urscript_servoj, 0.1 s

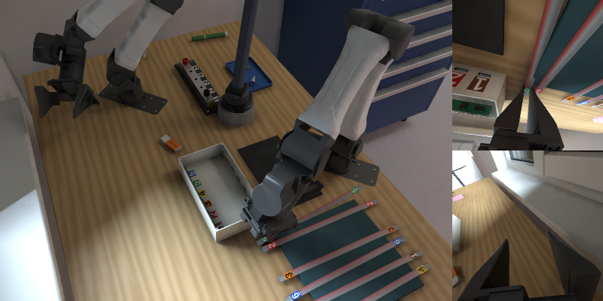R joints -57 -36 162 35 27 112, 286 -337 122, 83 35 -43, 39 -92 0, 75. L joints 15 -5 135 27 81 -19, 326 216 15, 33 -24 -91, 59 80 0, 12. Camera 747 297 773, -60 -26 -76, -41 91 0
servoj([-0.9968, -0.6365, 2.8210, 0.6060, 0.4793, 1.9570]) # right
rq_move(0) # right
servoj([0.2672, -0.0914, 2.3582, 0.4792, 1.4207, -0.3374]) # left
rq_move(215) # left

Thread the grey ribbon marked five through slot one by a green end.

servoj([0.2672, -0.1071, 2.3467, 0.5077, 1.4207, -0.3374]) # left
rq_move(221) # left
